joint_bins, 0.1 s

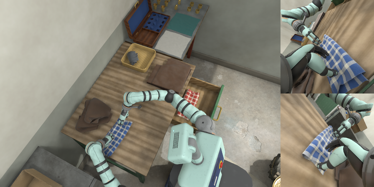R joints 91 47 -41 78 122 -92 -13, 655 -81 844, 11 2 -99, 9 100 3, 52, tips 12 7 105, 18 72 106, 3 72 105. L joints 92 41 -34 66 129 -106 -25, 669 97 843, 10 -5 -99, 11 99 -4, 54, tips 13 -6 105, 17 -72 105, 3 -72 105. Torso joints 75. Base. Camera 250 322 2148, 26 -43 -86, -89 -45 -5

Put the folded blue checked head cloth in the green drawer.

129 126 127 127 127 129 128 159 128 131 128 128 126 128 129 126 128 128 128 128 127 129 127 127 157 128 124 128 127 131 128 128 129 128 128 128 128 128
